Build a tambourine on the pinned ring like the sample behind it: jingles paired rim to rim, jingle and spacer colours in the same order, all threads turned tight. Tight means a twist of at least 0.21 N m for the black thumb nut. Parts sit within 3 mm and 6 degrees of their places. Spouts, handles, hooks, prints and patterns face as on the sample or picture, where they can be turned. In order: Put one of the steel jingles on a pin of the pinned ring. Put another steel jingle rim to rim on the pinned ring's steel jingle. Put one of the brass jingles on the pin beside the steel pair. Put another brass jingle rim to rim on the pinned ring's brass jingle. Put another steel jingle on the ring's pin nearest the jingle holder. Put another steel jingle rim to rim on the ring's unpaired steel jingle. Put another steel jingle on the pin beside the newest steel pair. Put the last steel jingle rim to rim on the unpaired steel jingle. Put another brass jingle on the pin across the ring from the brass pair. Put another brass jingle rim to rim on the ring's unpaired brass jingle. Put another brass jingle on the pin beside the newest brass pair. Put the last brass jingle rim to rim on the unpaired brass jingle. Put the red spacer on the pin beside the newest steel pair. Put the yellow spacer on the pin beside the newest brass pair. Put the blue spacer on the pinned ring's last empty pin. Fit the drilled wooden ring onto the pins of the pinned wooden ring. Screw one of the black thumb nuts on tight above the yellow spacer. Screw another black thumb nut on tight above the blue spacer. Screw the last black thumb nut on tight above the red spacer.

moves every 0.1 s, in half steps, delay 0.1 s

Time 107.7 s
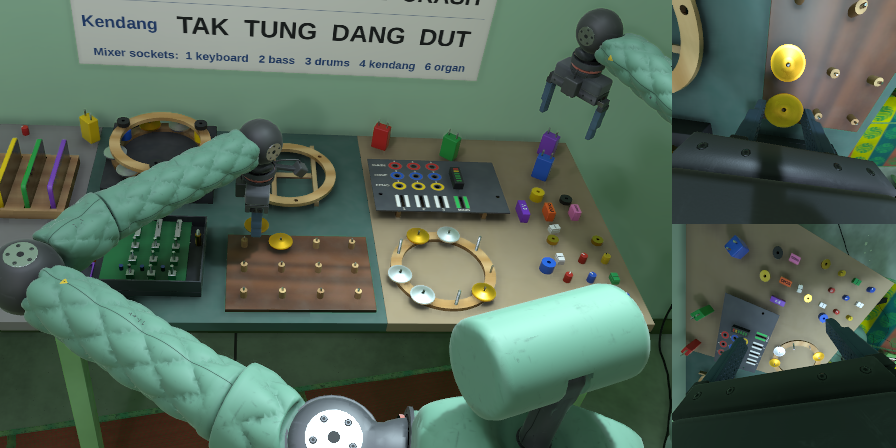C542 R648726588500600500566500425110e714696483 L489777547500600500503500400050e405726453

L613500491500488500500e550486575
L617500492500486500500e556486579
L615500492500486498500e560488578
L615502490500488498500e562492576
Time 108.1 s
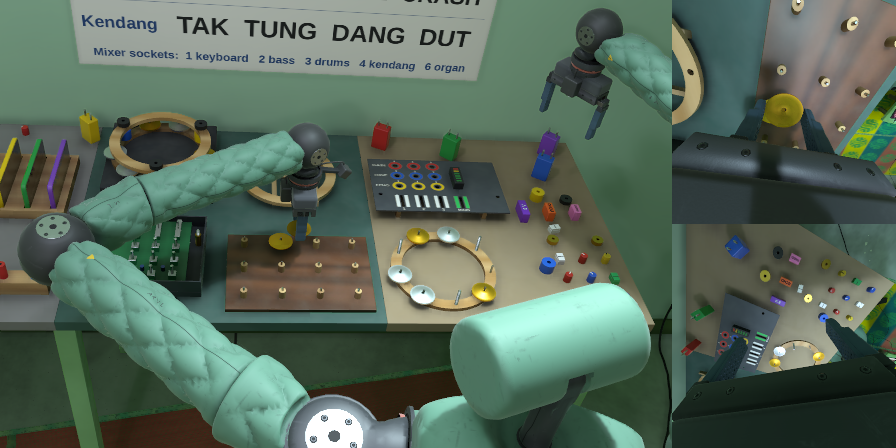C542 R647726588500600500566500425110e714696483 L512777546499600500512500401050e414723467

L613500491500488500500e565488575
L617500492500488500500e576486579
L615498492500488500500
L613500491500488500500
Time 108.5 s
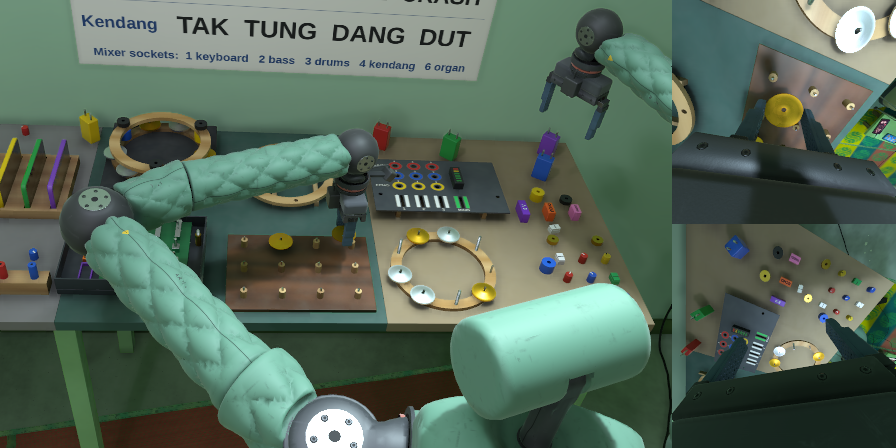C542 R648726588500600500566500425110e714696483 L536777544500600500521500402050e427721481

L615500490502486499500e586494571
L617500492502486499500e589490568
L613500491500488500500e592490564
L613500491500488500500e593492560
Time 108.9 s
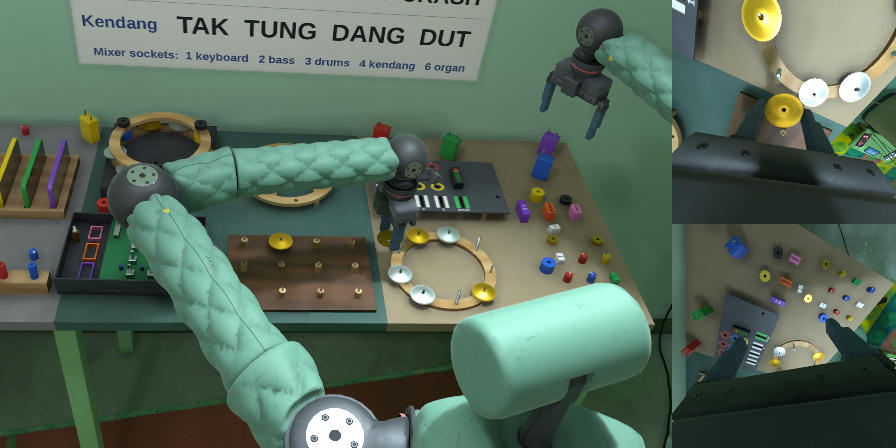C542 R648726588500600500566500425110e714696483 L560777543500600500531500405050e443718495

L613500491500488498500e598496557
L613500491500488498500e600500554
L611500491500488500500e603502551
L613500491500488500500e605496545
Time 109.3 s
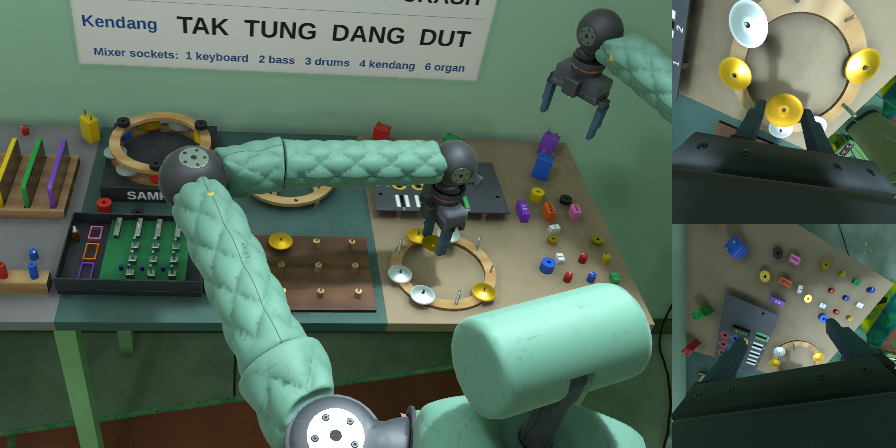C542 R648726588500600500566500425110e714696483 L584777541500600500539500408050e462716507

L607502492500488500500
L602502493500488498500
L584512493502490499500
L557530495
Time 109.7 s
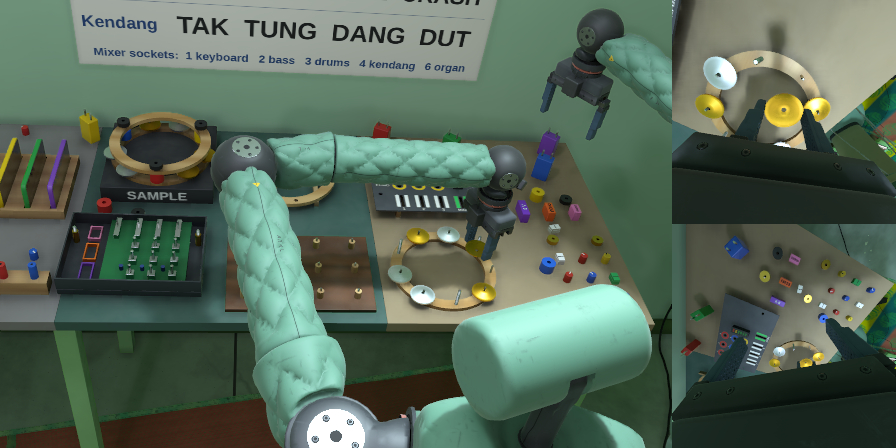C542 R648726588500600500566500425110e714696483 L607777540500600499547500412050e483715515

L530538497500496500500e534518512
L511534498
L500522498
L497514497
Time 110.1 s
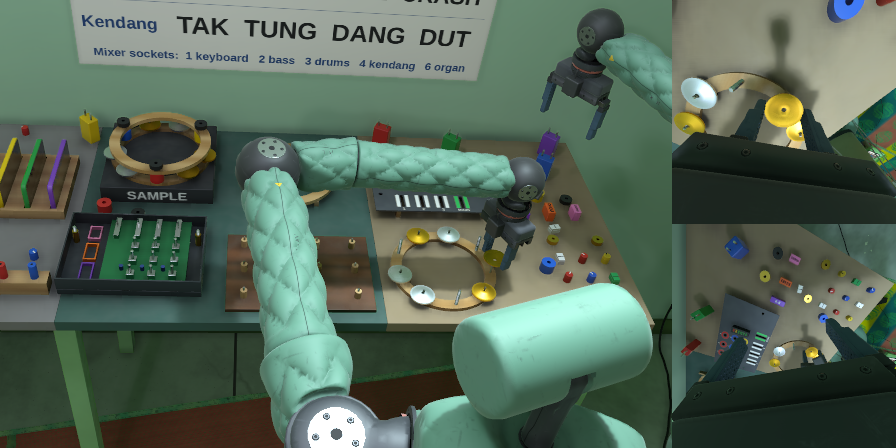C542 R648726588500600500566500425110e714696483 L615783539499600500550500413050e492718518

L499506498
hold
hold
hold
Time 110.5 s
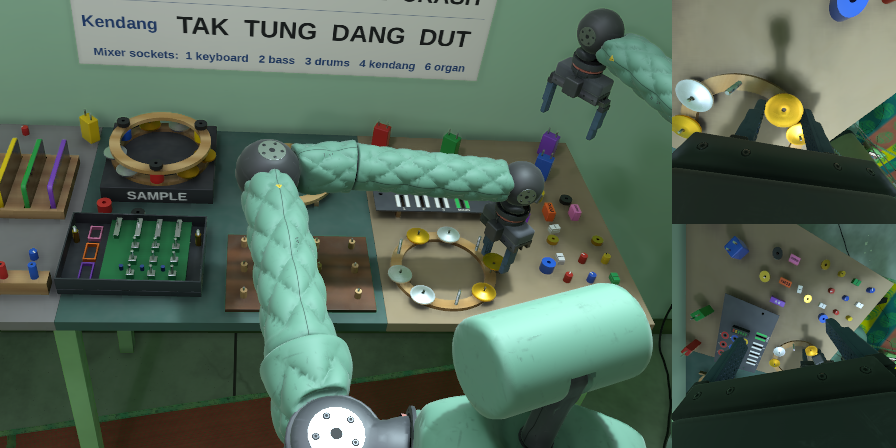C542 R648726588500600500566500425110e714696482 L615785539500600500550500413050e492719518

hold
hold
L494502499
hold
hold
L499500498
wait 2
L500504498
L502508499
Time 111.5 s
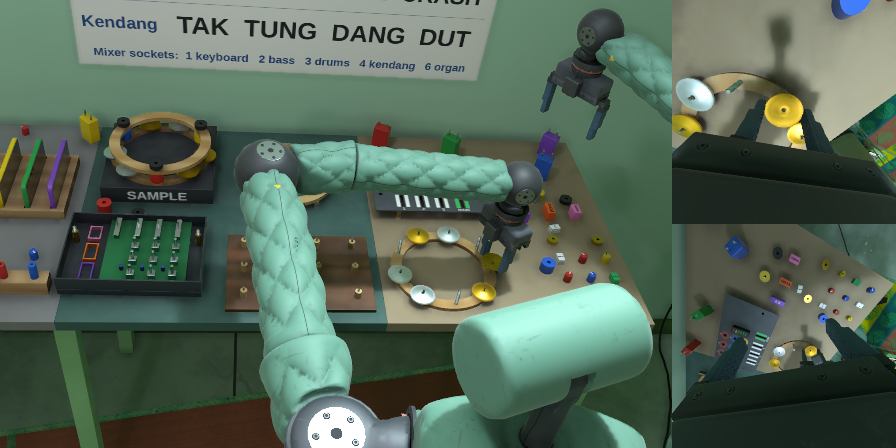C542 R648726588500600500566500425110e714696482 L615785539500600500550500413050e491719518

L500510498
L499510498
L499512498
L499512498
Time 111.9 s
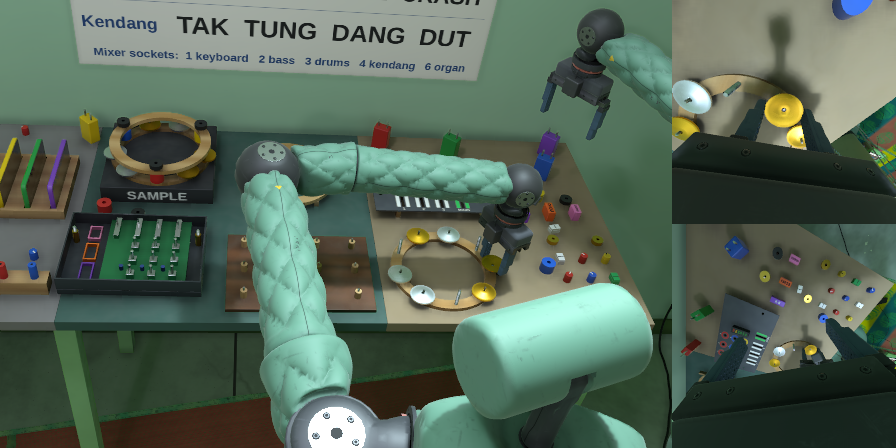C542 R648726588500600500566500425110e714696482 L615787539500600500550500413050e491720518

L499512498
L499512498
L498512500
L498510500
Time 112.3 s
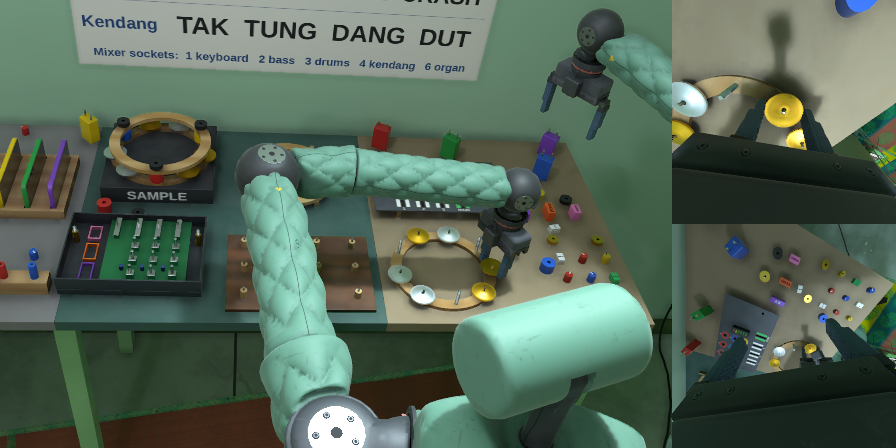C542 R648726588500600500566500425110e714696482 L615790539500600500550500413050e492721518

L499510498
L499510498500500498510
hold
hold
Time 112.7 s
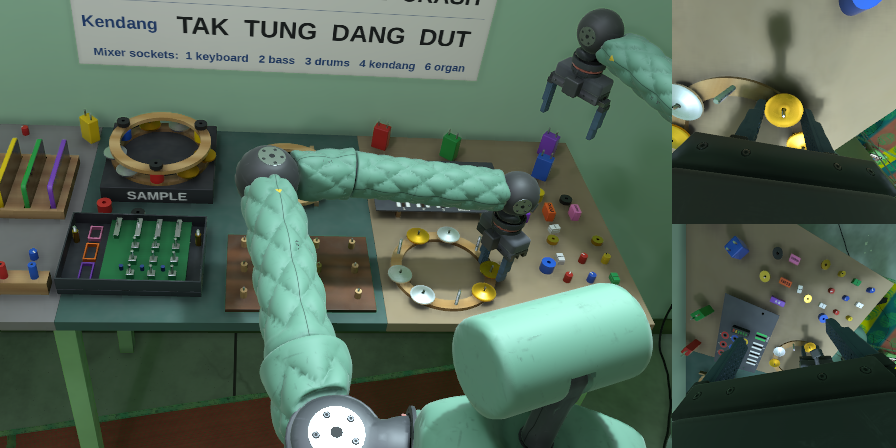C542 R648726588500600500566500425110e714696482 L615792539500600500550500413050e491723518

hold
L500502498
hold
hold
hold
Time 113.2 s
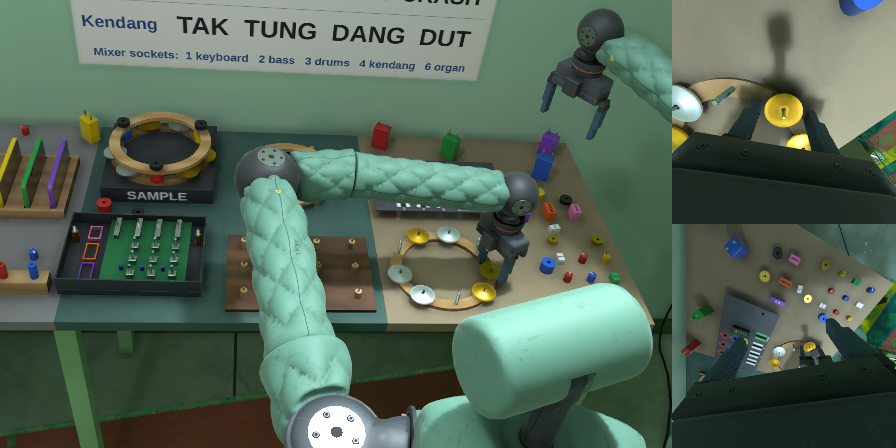C542 R648726588500600500566500425110e714696482 L615792539500600500550500413060e491723518

L499484498
L497466497e504482499
L490446500
L479436501
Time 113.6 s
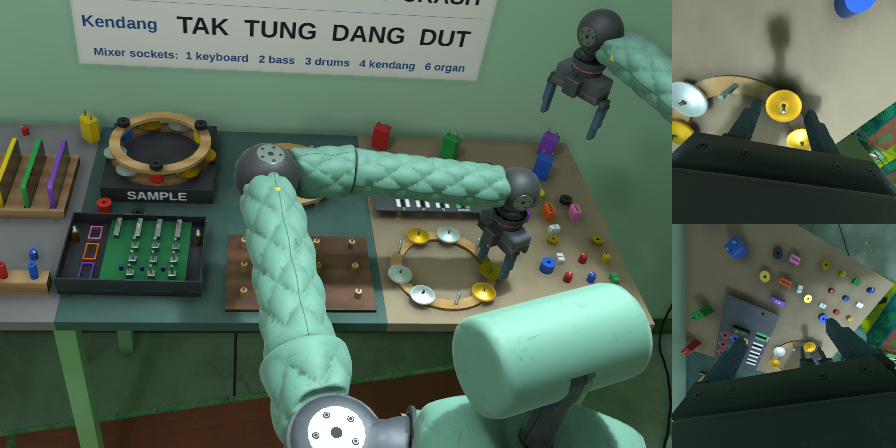C542 R648726588500600500566500425110e714696482 L615788539500600500550500413060e491721518

L454448502
L430466502e443486481
L405486505e422494474
L394496506
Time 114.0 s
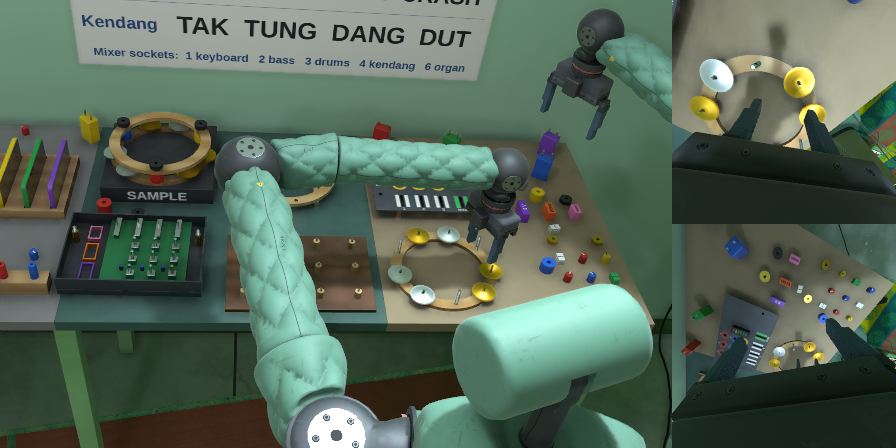C542 R648726588500600500566500425110e714696483 L604778540500600500550500413060e483716515

L390500507
L388502507
L390502507e415506458
L390502507
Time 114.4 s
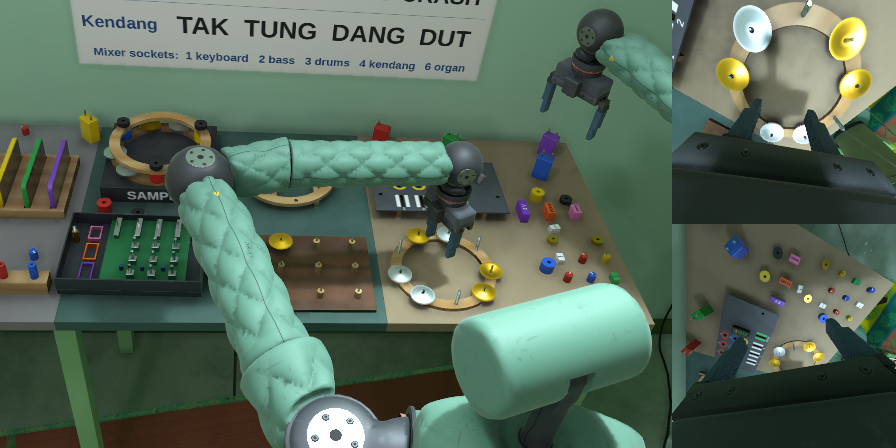C542 R648726588500600500566500425110e714696482 L581778542501600500550500413060e463717507

L392500506
L390500507
L390500507e428510448
L390500507e429506445
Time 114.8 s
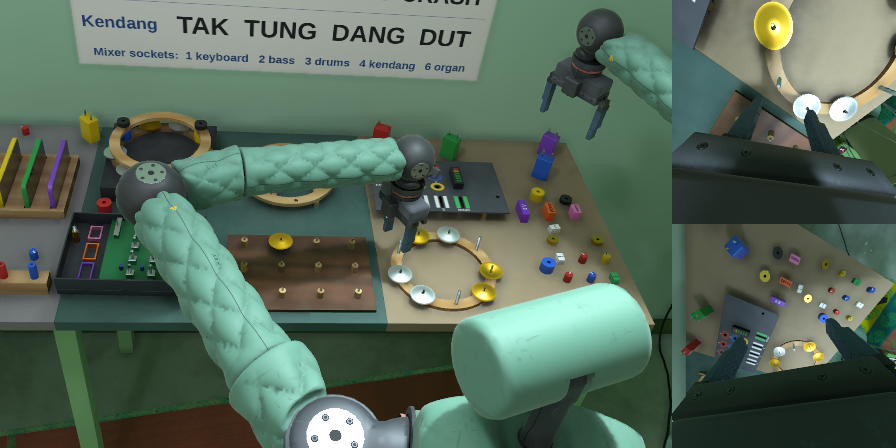C542 R648726588500600500566500425110e714696482 L558778544501600500550499413060e444719496

L390500505e433508443
L390500505e439514445
L391502508e439516443
L391502508e447510445
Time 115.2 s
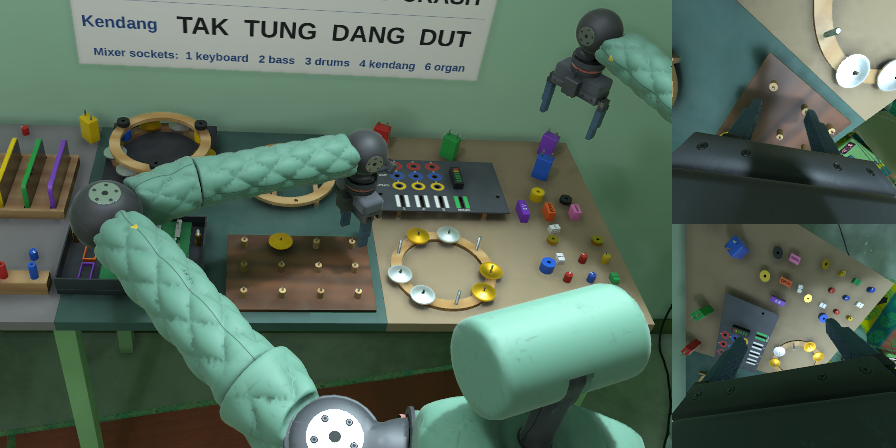C542 R648726588500600500566500425110e714696483 L535778546501600500550500413060e428720483

L390502505
L394500506501500502500
L398500505
L410502506
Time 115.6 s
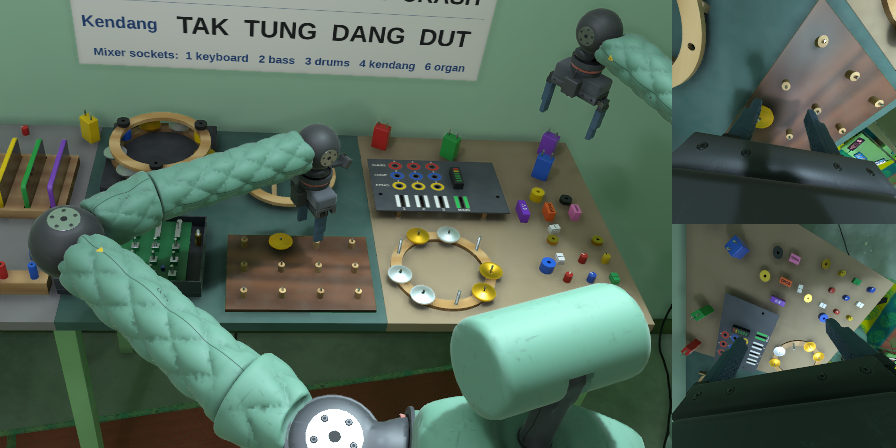C542 R647726588500600500566500425110e714696483 L512778547500600500550500413060e415723469

L436516504
L458530503e489508485
L482532500
L496524499
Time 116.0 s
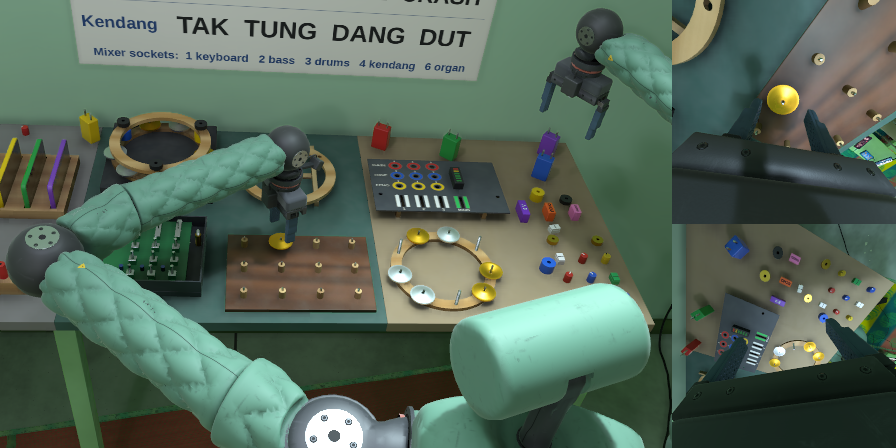C542 R648726588500600500566500425110e714696483 L500782548500600500550500413060e409726460

L503514497
L502508499
hold
hold
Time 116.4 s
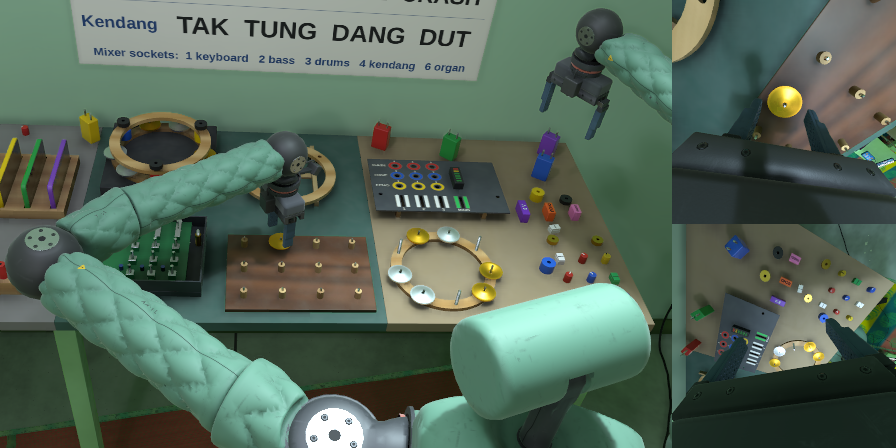C542 R647726588500600500566500425110e714696483 L499785549500600500550500413060e409727460

hold
hold
L503500497
L505500497
L507500497
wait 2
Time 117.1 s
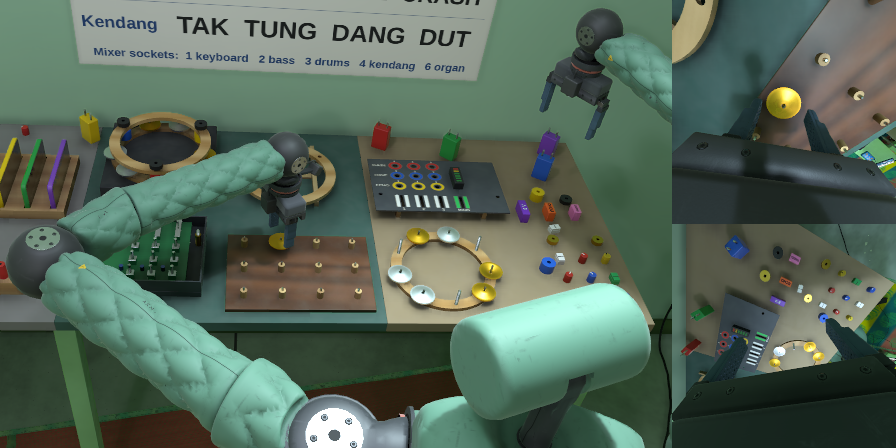C542 R648726588500600500566500425110e714696483 L500785548500600500550500413060e409727460

hold
L500510500
L498520500
L500526500
L500520498
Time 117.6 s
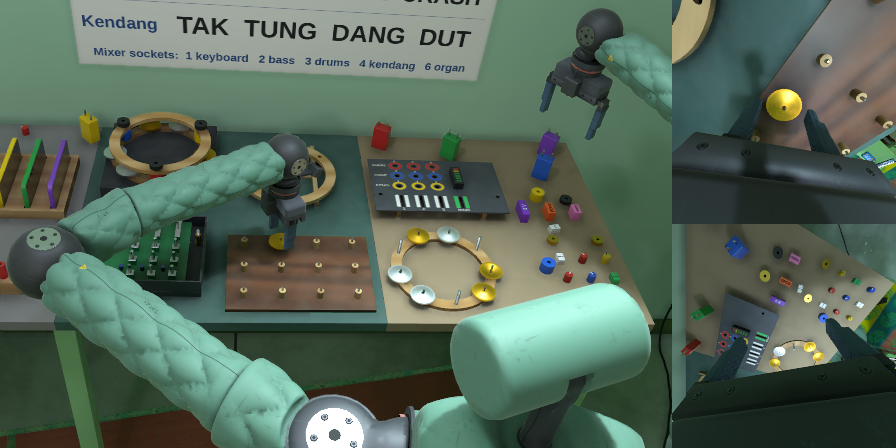C542 R648726588500600500566500425110e714696483 L500787549500600500550500413060e409727460

L502512499
hold
hold
L500500498500500500484
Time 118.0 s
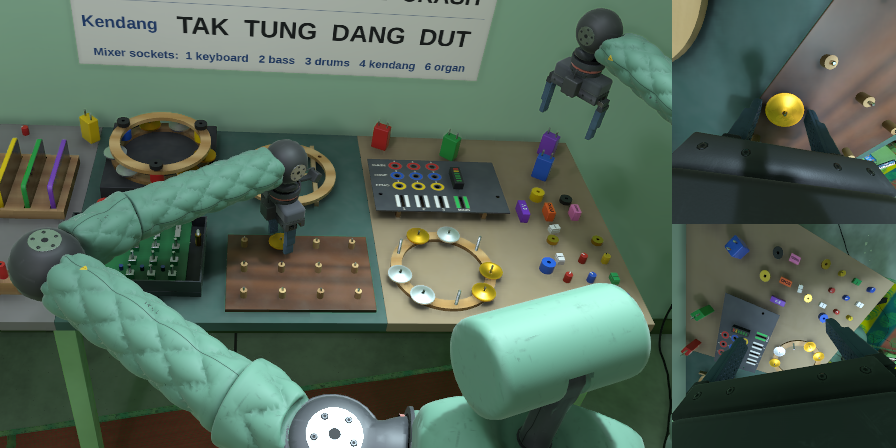C542 R648726588500600500566500425110e714696483 L500790549500600500550500413060e409728461

hold
hold
hold
L503496497
L503484497
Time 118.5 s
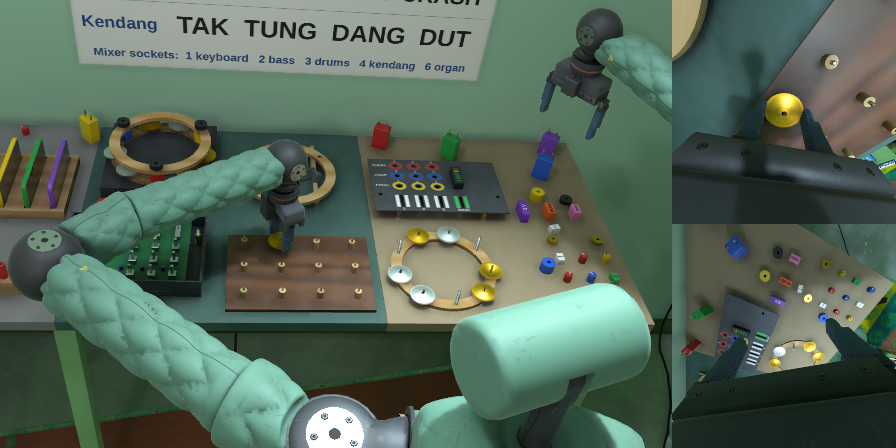C542 R648726588500600500566500425110e714696483 L500790549500600500550500413047e409728461

L502468499500500500496
L511452496e509482512
L528442496e517474522
L555456494
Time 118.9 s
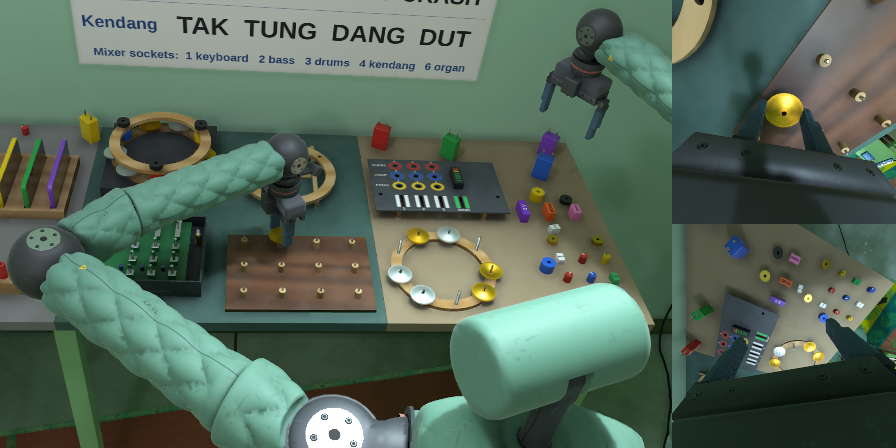C542 R647726588500600500566500425110e714696483 L500784549500600500550500413047e409727461

L578476491
L596492491
L607498490e558488571
L611500489e561486572
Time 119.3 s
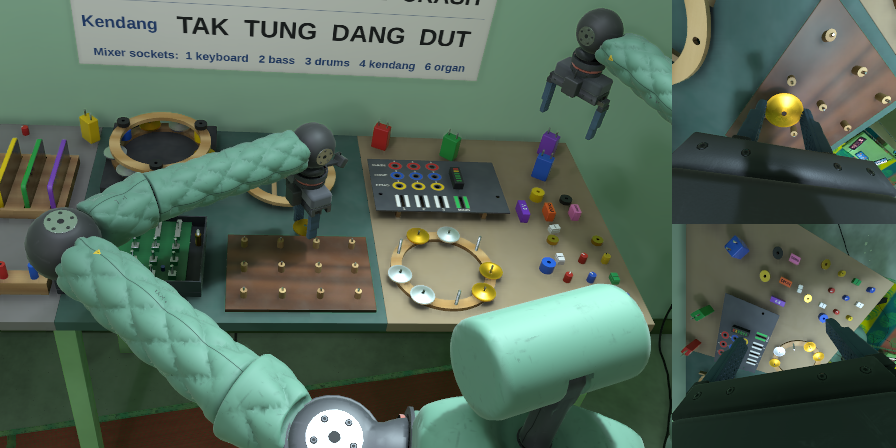C542 R648726588500600500566500425110e714696483 L515778548500600500550500413047e416723469

L611500489e564488570
L611500489e570492572
L607502488e571494568
L611500489e578492569
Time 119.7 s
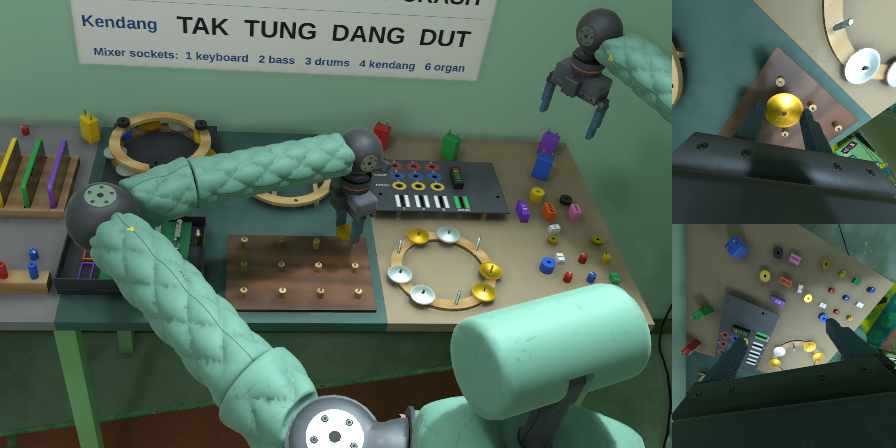C542 R648726588500600500566500425110e714696483 L538778546500600500550500413047e428720483

L611500489e585494569
L609500490e588496565
L611500489e588494561
L607498490e591496558
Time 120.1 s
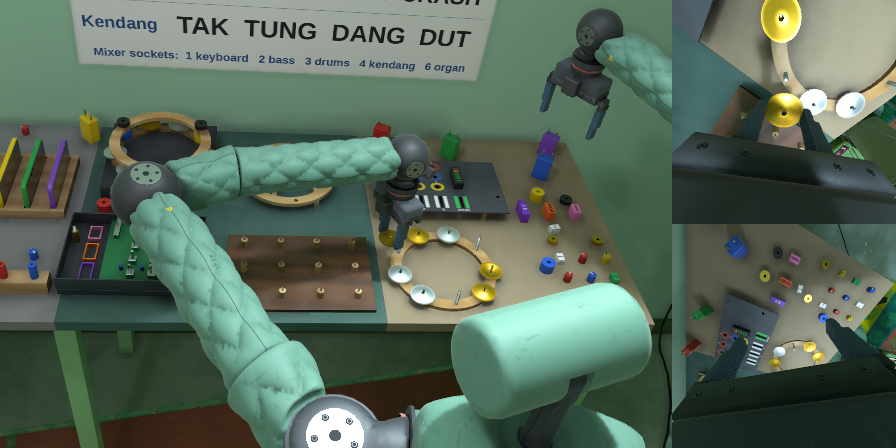C542 R648726588500600500566500425110e714696483 L561778544500600500550500413047e444718496

L607498490e592498554
L607500490e595498551
L609502488e598498547
L609500488e601498544
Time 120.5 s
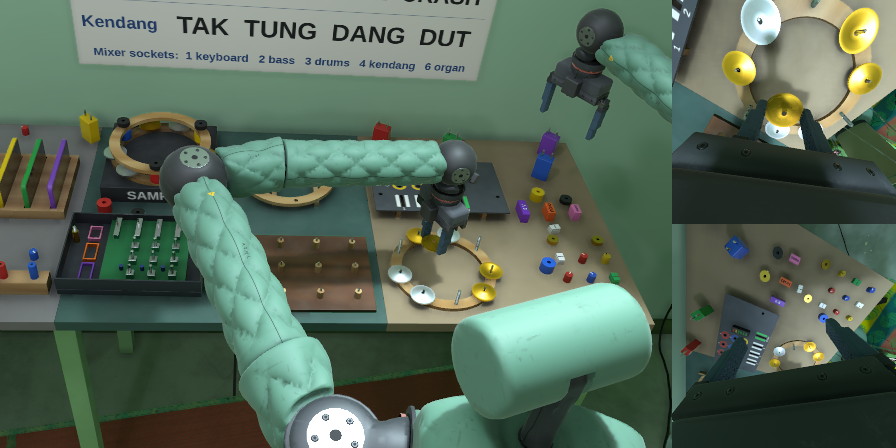C542 R648726588500600500566500425110e714696483 L583778542500600500550500413047e463716507

L605502489e600504539
L599504490e595506534
L586512491e582510527
L561528494e559520520
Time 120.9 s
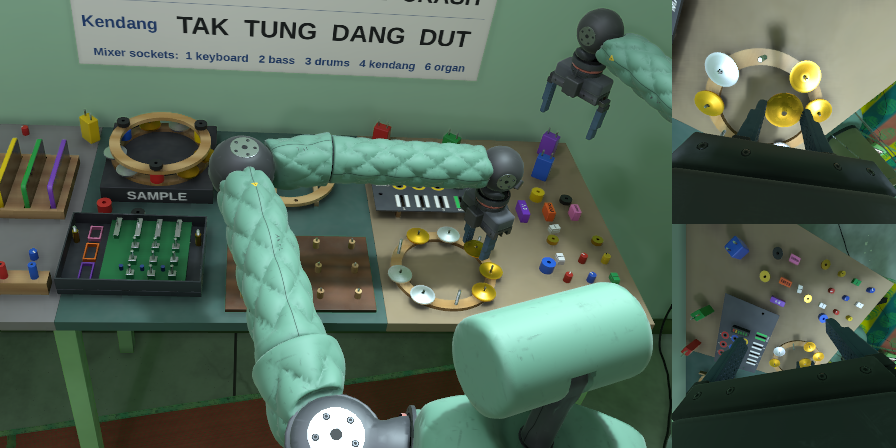C542 R648726588500600500566500425110e714696482 L606778540499600500550500413047e483715515

L534542496e538526513
L513540497
L503528497
L499514498
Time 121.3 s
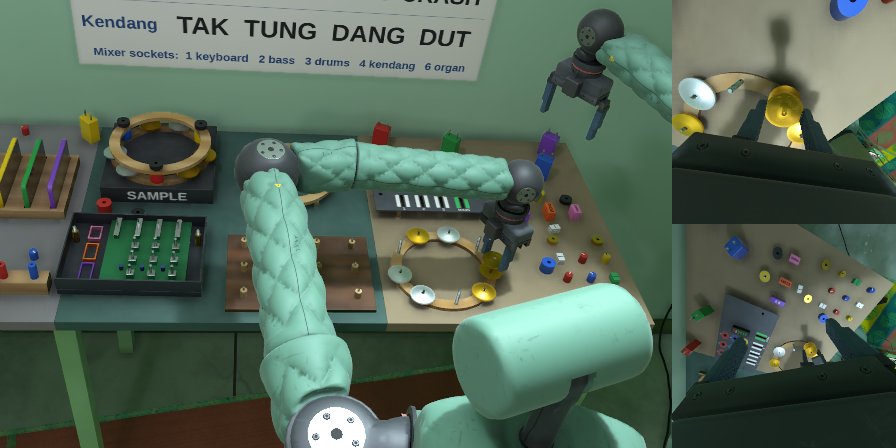C542 R648726588500600500566500425110e714696483 L615785539500600500550500413047e491719518

L499510498
hold
hold
hold
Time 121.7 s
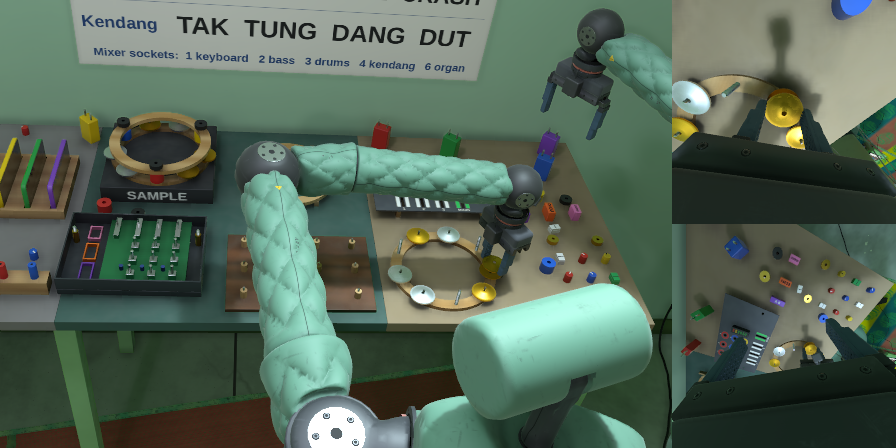C542 R648726588500600500566500425110e714696482 L615787539500600500550500413047e492720518

hold
hold
L496500499
L494500499
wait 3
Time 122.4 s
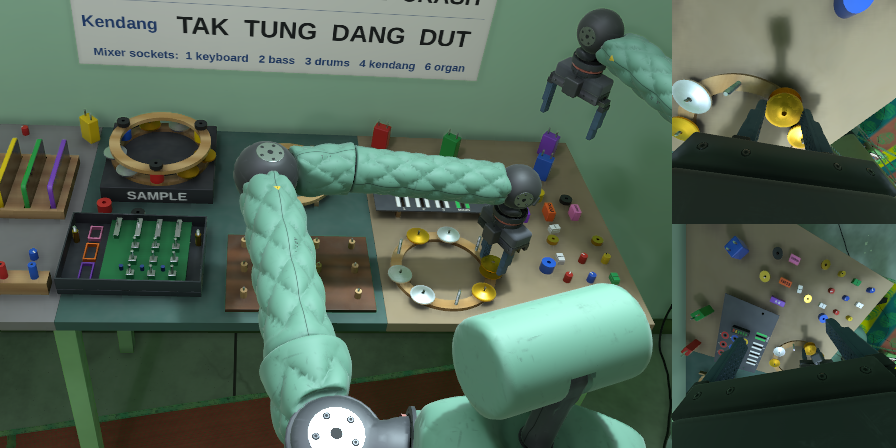C542 R648726588500600500566500425110e714696482 L614787539500600500550500413047e491720518

L499502498
L499506498
L499510498
L500510498
L500510498
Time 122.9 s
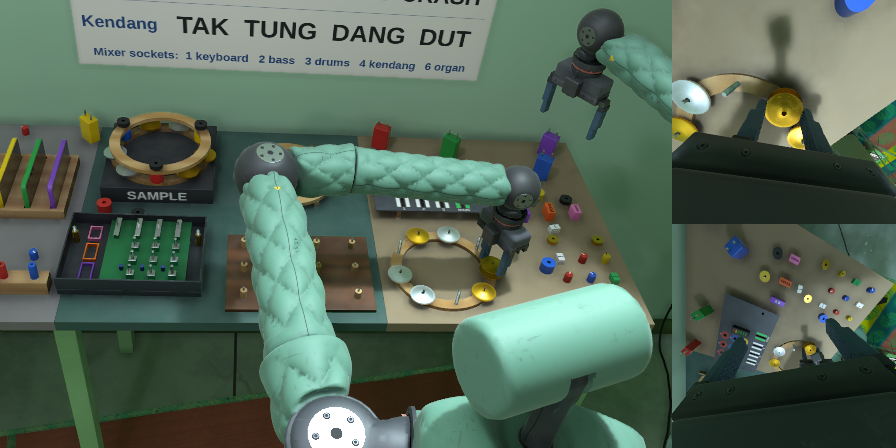C542 R648726588500600500566500425110e714696482 L614788539500600500550500413047e491721518

L499510498
L499510498
L498508500
L498508500500500500513
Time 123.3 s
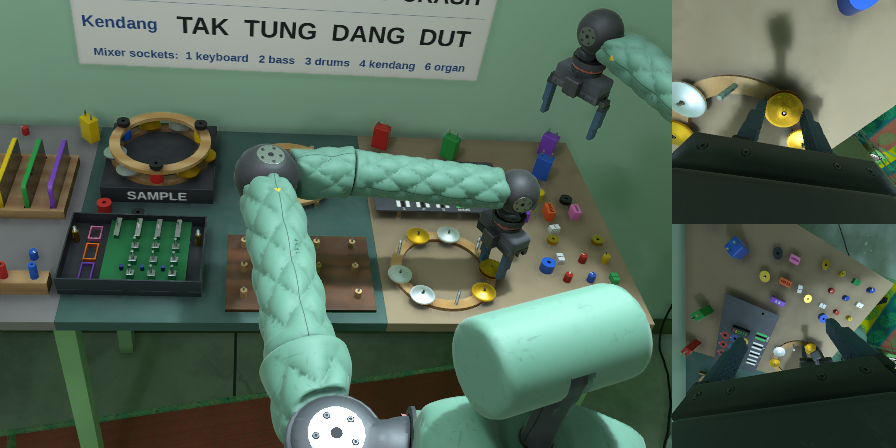C542 R648726588500600500566500425110e714696482 L615790539500600500550500413047e491722518

hold
hold
hold
hold
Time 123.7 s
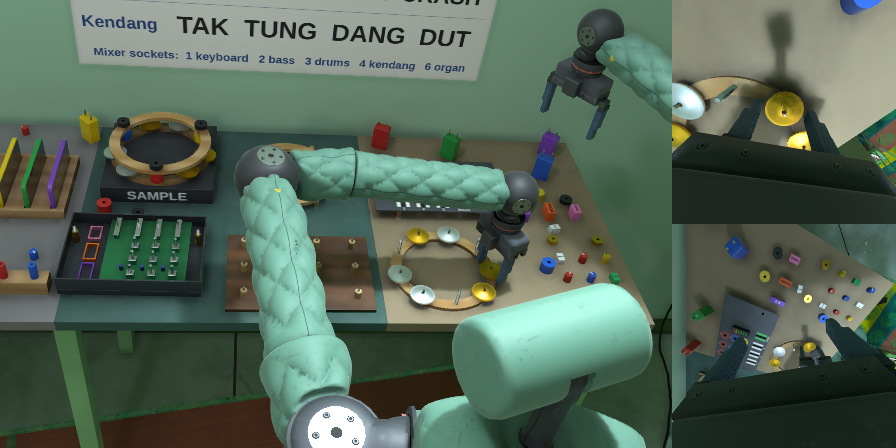C542 R648726588500600500566500425110e714696482 L615791539500600500550500413060e491722518

hold
L499484498
L499462498e502480499
L499430498e503464497
L499408498e503456495
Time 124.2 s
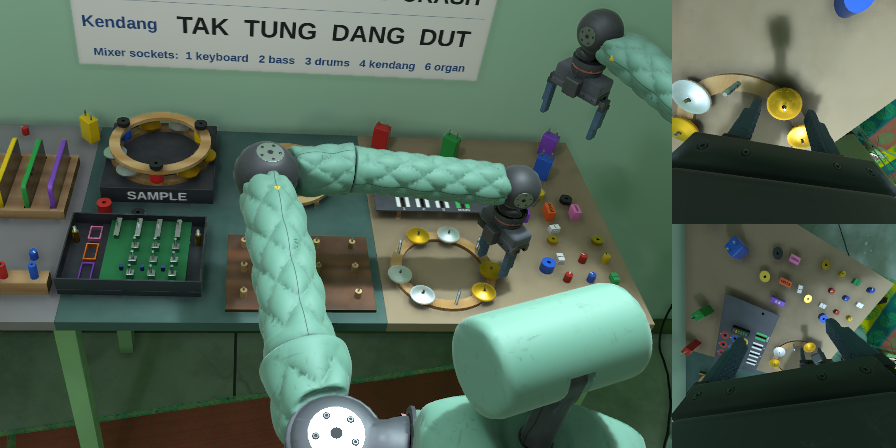C542 R648726588500600500566500425110e714696482 L614786539500600500550500413060e491720518

L492404500e496460493
L479414501500498500484e486466491
L454440504500496500500e464476486
L428466508500492500500
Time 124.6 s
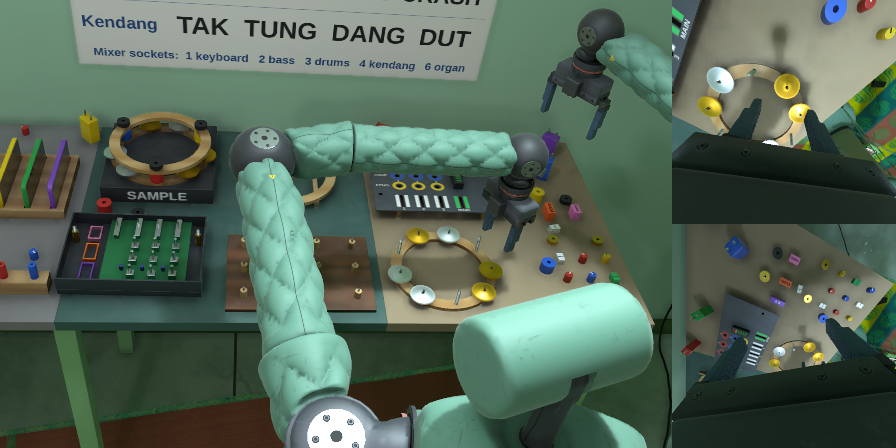C542 R648726588500600500566500425110e714696482 L612767540500600500551500414053e489710516

L403486512500490500500
L390496514500488500500e409510469
L382500514500488500500e408512464
L382502514500488500500e407514460
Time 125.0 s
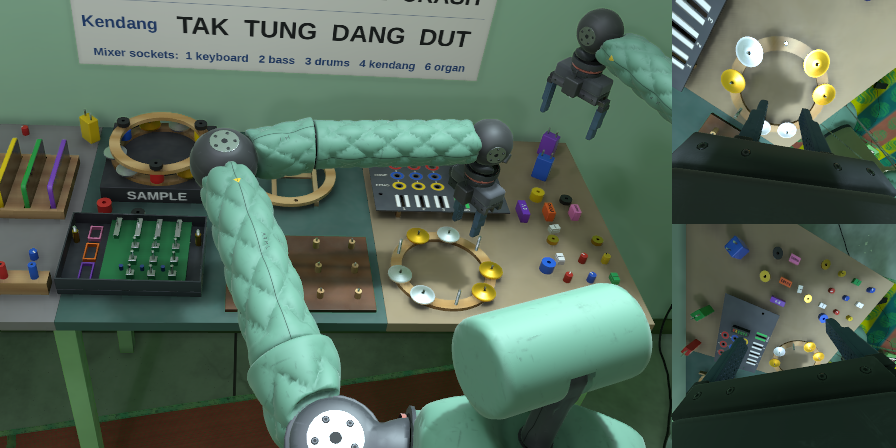C542 R648726588500600500566500425110e714696482 L592764543500600501557500418044e473709510

L388502513500488500500e417514460
L385502517500488500500e414512454
L388500515500488500500e423510453
L384500514500488502500
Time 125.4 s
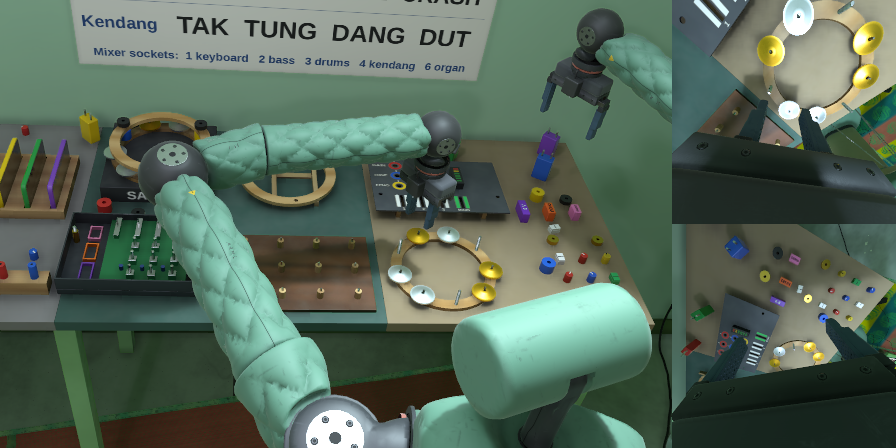C542 R648726588500600500566500425110e714696482 L568764546501600500564500423044e453711500

L384498514500488502500
L386502515500488500500
L388500515500488500500e436514448
L388500513500488502500e440508447
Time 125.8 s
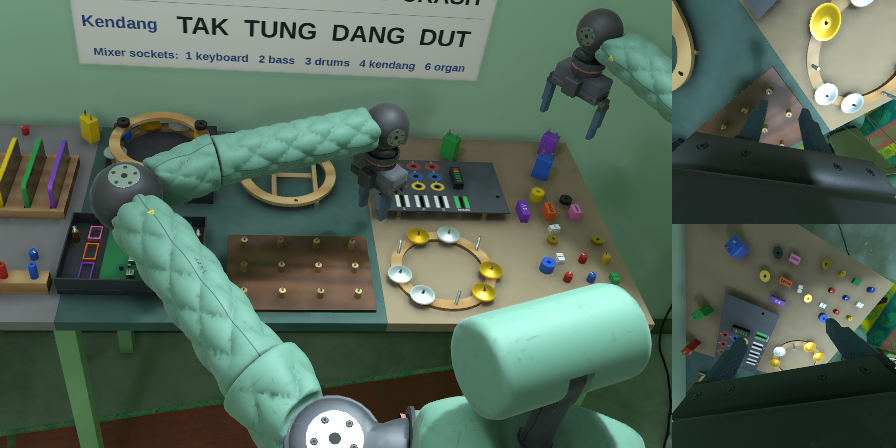C542 R648726588500600500566500425110e714696483 L544764549501600500570500429044e435714488

L390500514500488502500e446508449
L388502515500488500500
L386500515500488500500
L388500513500488502500
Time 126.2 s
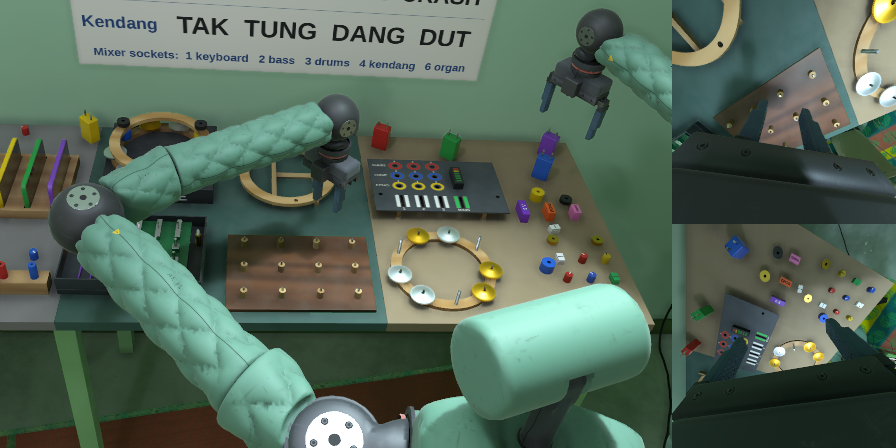C542 R648726588500600500566500425110e714696483 L520764553501600500576500435044e422716476

L390500514500488502500e465510457
L388500515502488500500e464508453
L388498515502488500500e467510455
L386500513500488502500e472512461
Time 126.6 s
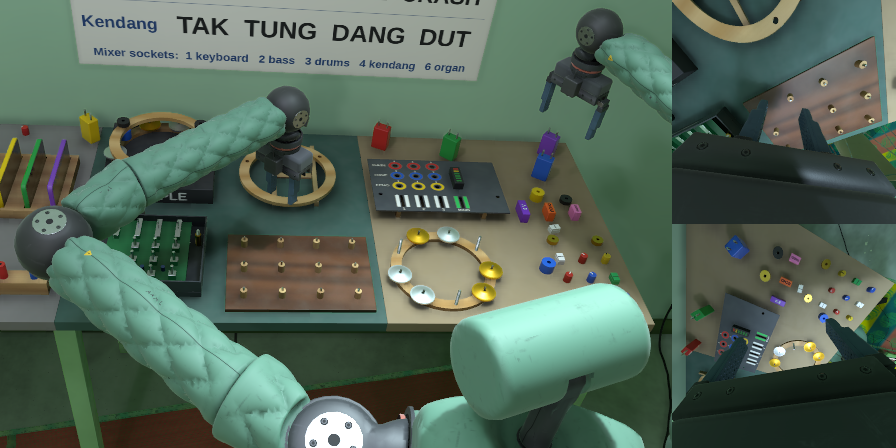C542 R648726588500600500566500425110e714696483 L496764556501600500582500442044e412719464

L388500513500488502500e477512466
L390500514500488500500e481508469
L388500515502486500500
L388498515502488500500
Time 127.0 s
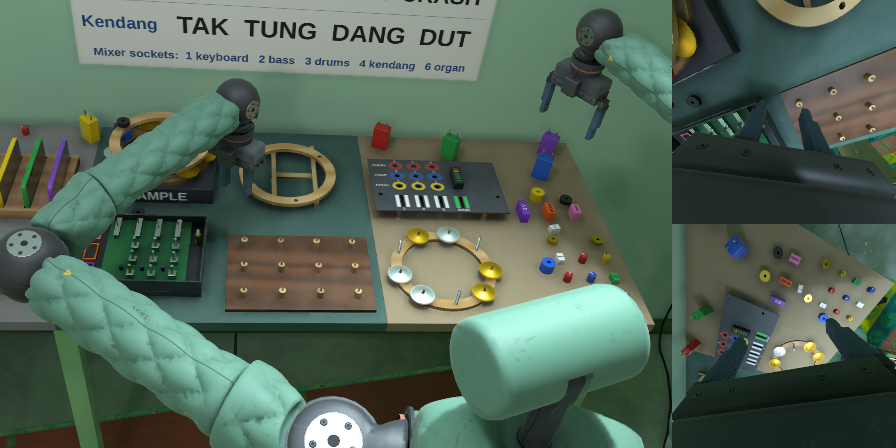C542 R648726588500600500566500425110e714696483 L472764560501600500586499449044e405722454

L388498515500488502500
L388500515500488502500
L390500514500488502500e493504486
L386500513502488500500e493500486
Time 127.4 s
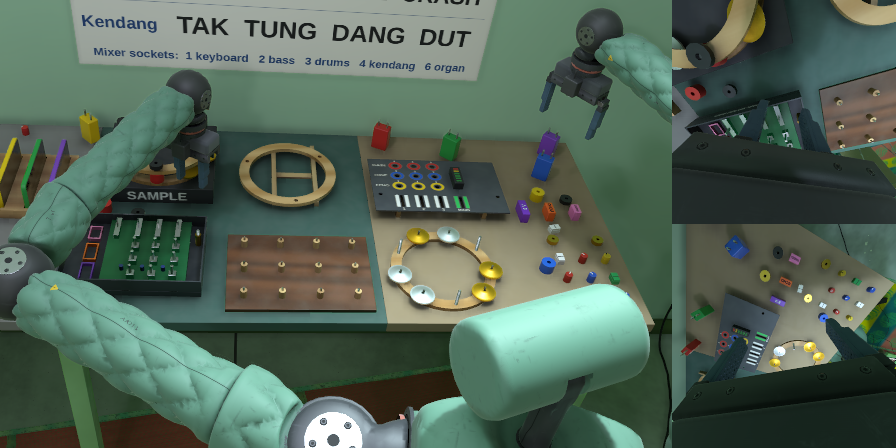C542 R648726588500600500566500425110e714696483 L448764563500600500590500457044e402724447

L388498513502488500500e497502495
L390500514500488502500e501502502
L390500516500488502500e504500509
L392500514502488500500e504498509
